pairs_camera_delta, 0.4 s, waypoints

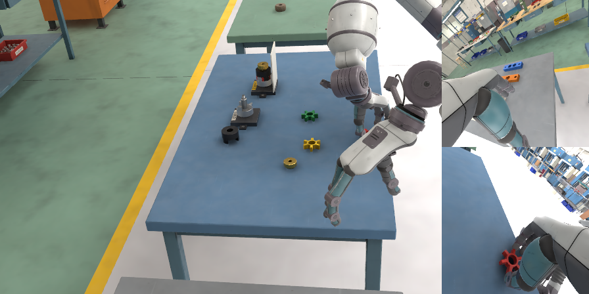R 463 -47 1761, 12 84 53, 80 -39 45, 51, tips 21 22 153, 30 93 155, 6 94 154. L 274 102 1099, 12 84 54, 91 -31 28, 119, tips 22 14 152, 30 -130 154, 6 -130 154. Base. Camera 1845, -11 -84 -54

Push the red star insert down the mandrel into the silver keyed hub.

R: position x=-35 y=-48 z=-13 rotation rx=-0.6 ry=-3.7 rz=-2.3 grip=-22 thumb thumb_x=+0 thumb_y=+8 thumb_z=-1 index index_x=+0 index_y=-7 index_z=+0 middle middle_x=+0 middle_y=-4 middle_z=-1 | L: position x=+0 y=+0 z=+0 | base forward=+0 left=+0 turn_left=+0.0
